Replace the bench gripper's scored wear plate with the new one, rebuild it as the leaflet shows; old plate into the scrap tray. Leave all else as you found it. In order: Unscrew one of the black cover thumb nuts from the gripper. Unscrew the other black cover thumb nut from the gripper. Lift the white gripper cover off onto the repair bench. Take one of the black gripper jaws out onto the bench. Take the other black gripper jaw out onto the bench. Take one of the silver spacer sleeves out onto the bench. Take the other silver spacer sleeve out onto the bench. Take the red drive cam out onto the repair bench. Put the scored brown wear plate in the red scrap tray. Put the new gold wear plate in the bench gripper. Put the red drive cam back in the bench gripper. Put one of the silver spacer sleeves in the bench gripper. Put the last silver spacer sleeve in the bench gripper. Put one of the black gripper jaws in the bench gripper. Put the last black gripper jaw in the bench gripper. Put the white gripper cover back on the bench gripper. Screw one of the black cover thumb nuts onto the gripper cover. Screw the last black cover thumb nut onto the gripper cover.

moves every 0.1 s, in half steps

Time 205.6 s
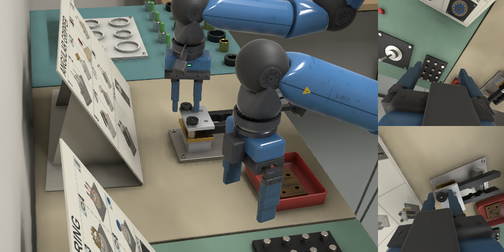C531 R504670551500600500600500501035e581617571 L528652450500600500455500589094e603617467

R500498500500390500500
R500498500500388500500
R500500500500390500500
R500500500500390500500
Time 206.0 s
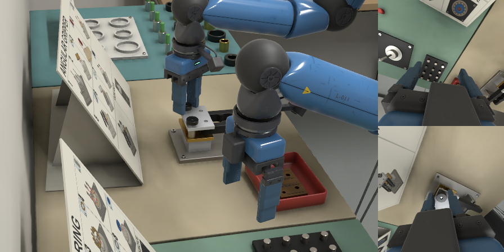C531 R504670551500600500556500583035e581617571 L528652450500600500455500589094e603617467

R500500500500390500500
R500498500500388500500
R502498500500388500500
R502500500500390500500
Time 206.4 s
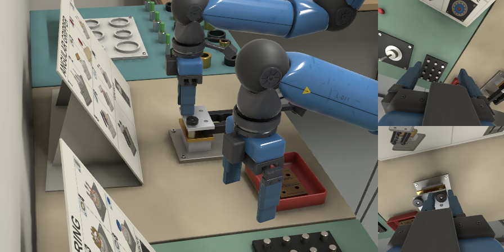C531 R504670550500600500474500597035e581617571 L528652450500600500455500589094e603617467

R500500500502390500500
R500500500502390500500
R500500500500390500500
R500500502500388500500
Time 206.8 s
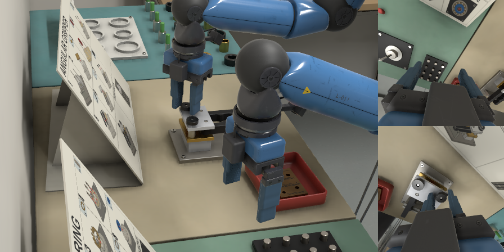C531 R504670550500600500410500544035e581617571 L528652450500600500455500589094e603617467

R500498502500388500500
R500498500500388500500
R500498500500398500465
R502500500500438500500
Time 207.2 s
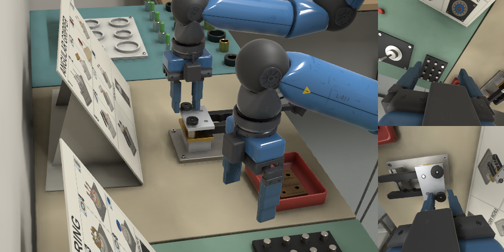C531 R504670551500600500407500463035e581617571 L528652450500600500455500589094e603617467

R500500500500480500500
hold
R500500500500500500500
hold
hold
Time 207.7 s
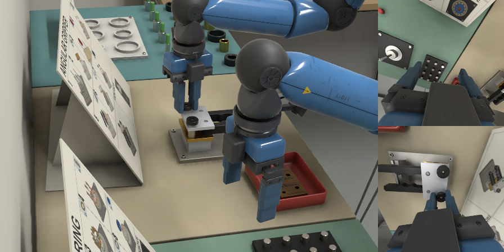C531 R504670551500600500411500454024e581617571 L528652450500600500455500589094e603617467

hold
R500500500500546500500
R500500500500590500500
R500500500500604500500
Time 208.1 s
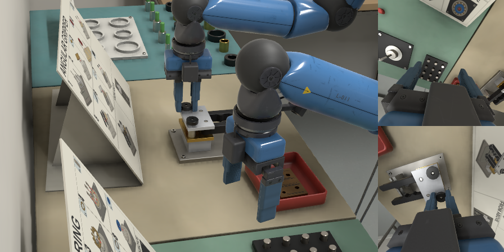C531 R504670551500600500400500497024e581617571 L528652450500600500455500589094e603617467

R500500500500606500500
R500500500500606500500
R500500500500606500500
R500500500500606500500
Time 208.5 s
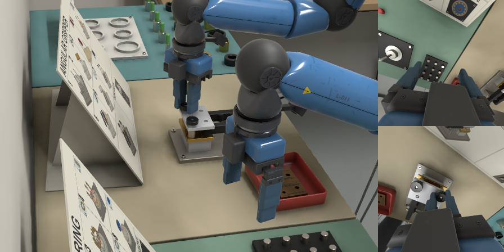C531 R504670551500600500429500571024e581617571 L528652450500600500455500589094e603617467

R500500500500606500500
R498500500500606500500
R498500500500606500500
R498500500500606500500
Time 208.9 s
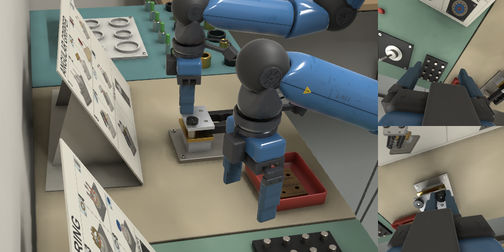C531 R504670551500600500504500600024e581617571 L529652450500600500455500589094e603617467

R498500500500606500500
R498500500500606500500
R498500500500606500500
R500500500500606500500
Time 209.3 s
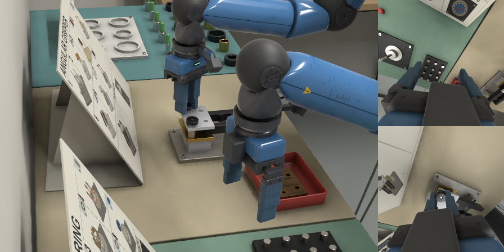C531 R504670551500600500568500573024e581617571 L528652450500600500455500589094e603617467

R500500500500606500500
R500500500500604500500
R500500500500606500500
R500500500500606500500
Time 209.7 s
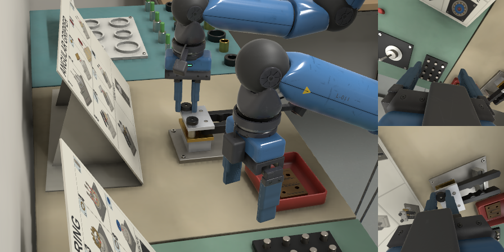C531 R504670550500600500600500490024e581617571 L528652450500600500455500589094e603617467

R500500500500598500500
R500500500500562500500
hold
hold
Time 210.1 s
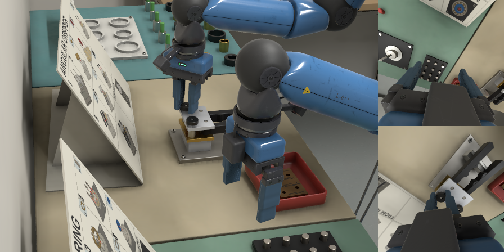C531 R504670551500600500589500455024e581617571 L528652450500600500455500589094e603617467

hold
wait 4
R500502500500520500500
R500502500500536500500
R500502500500528500500
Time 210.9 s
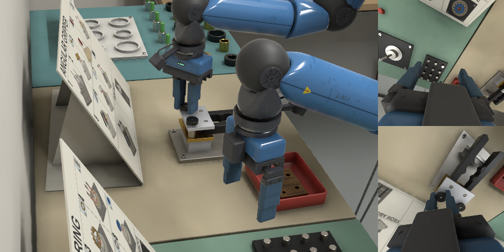C531 R504670550500600500582500442024e581617571 L528652450500600500455500589094e603617467

hold
hold
R500500500500502500514
R500500500500502500511
hold
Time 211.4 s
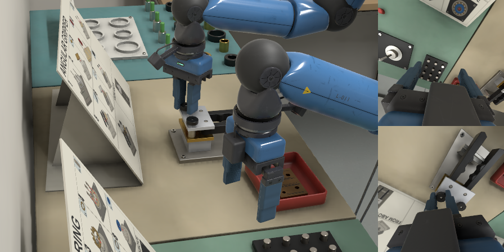C531 R504670550500600500580500440030e581617571 L528652450500600500455500589094e603617467

hold
hold
R500494500
R500488500
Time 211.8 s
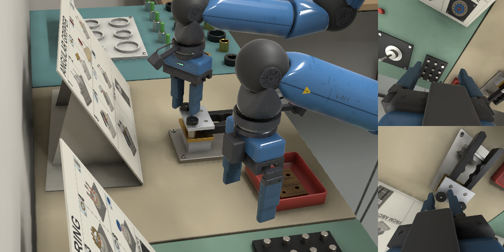C531 R504670550500600500580500440035e581617571 L528652450500600500455500589094e603617467

R500482500
R502476504500496500540
R503466522500474500540
R503462542500446500540
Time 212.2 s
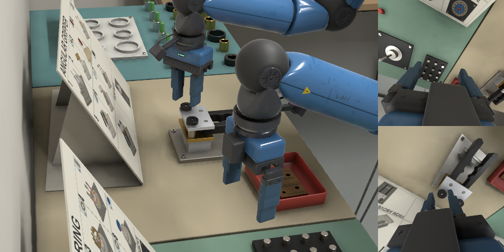C531 R504665553500600500585500447035e581617572 L528652450500600500455500589094e603617467

R505466554500422498540
R506474560500406498540
R504480562500400500540
R504482560500398500535
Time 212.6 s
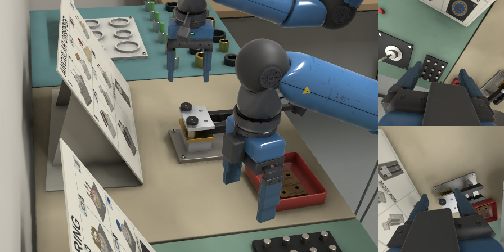C531 R505658566500600499599500512074e582618576 L528652450500600500455500589094e603617467

R504484560502398500500
R506486564502398500500
R506490564500408500500
R504496560500428500500
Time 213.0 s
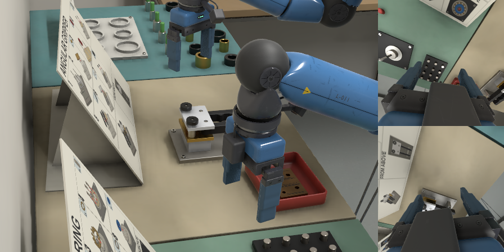C531 R506655578500600500570500572094e583618580 L528652450500600500455500589094e603617467

R503500546502452500500
R503500522502478500500
hold
hold
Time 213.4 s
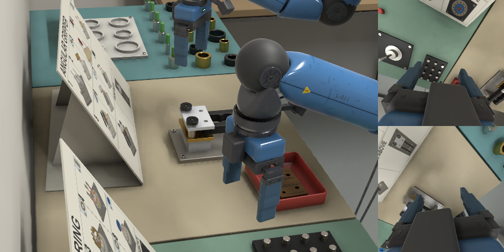C531 R506655586500600500545500589094e583619582 L528652450500600500455500589094e603617467

hold
R500500500
hold
hold
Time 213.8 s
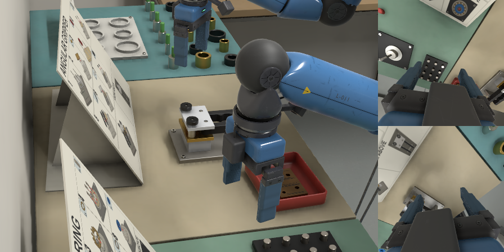C531 R506655586500600500545500589094e583619582 L528652450500600500455500589094e603617467

hold
hold
hold
hold
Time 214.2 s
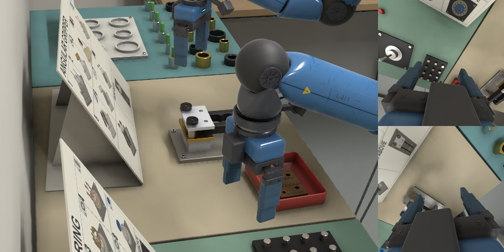C531 R506655586500600500545500589094e583619582 L528652450500600500455500589094e603617467

hold
hold
hold
hold
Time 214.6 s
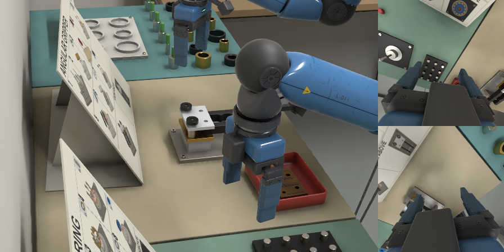C531 R506655586500600500545500589094e583619582 L528652450500600500455500589094e603617467

done
